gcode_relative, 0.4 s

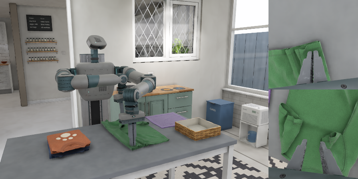R 467 141 70, -2 12 -99, 31 -94 -12, 34. L 783 84 25, 4 1 -100, 13 -99 0, 3. Base. Camera 1800 -228 517, -94 30 -19, 31 95 -1

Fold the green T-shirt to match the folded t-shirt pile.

T2 G91 G1 X-0.1 Y0.0 Z-3.8 A0.0 B0.0 C0.0 S6.5
